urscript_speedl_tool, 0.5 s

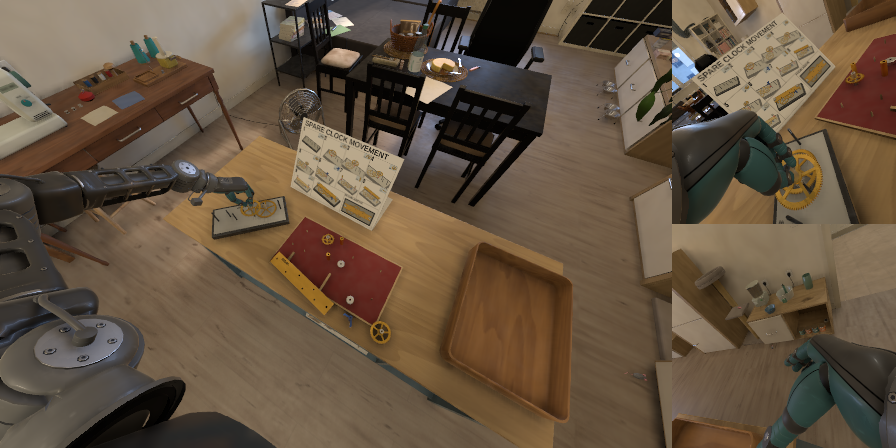R 503 495 -317, 26 57 78, 83 29 -49, 96, tips 15 -12 123, 21 106 124, 4 106 125, -13 107 122. L -331 670 499, 10 99 1, -86 9 -50, 0, tips 15 -40 124, 25 -56 126, 6 -51 124, -10 -43 56. Base. Head 36 59. Camera 788, 0 85 52, 100 0 0

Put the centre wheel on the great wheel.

speedl(in_tool([0.000, 0.000, 0.000, 0.00, 0.00, 0.00]), a=5) # right
rq_move(0) # right
set_thumb([0.000, 0.000, 0.000]) # right
set_index([0.000, 0.000, 0.000]) # right
set_middle([0.000, 0.000, 0.000]) # right
set_ring([0.000, 0.000, 0.000]) # right
speedl(in_tool([0.000, 0.001, 0.017, 0.00, 0.00, 0.00]), a=5) # left
rq_move(255) # left
set_thumb([0.000, 0.000, 0.000]) # left
set_index([0.000, 0.000, 0.000]) # left
set_middle([0.000, 0.000, 0.000]) # left
set_ring([0.000, 0.000, 0.000]) # left
set_base([0.000, 0.000, 0.000])
set_head([0.00, 0.00])
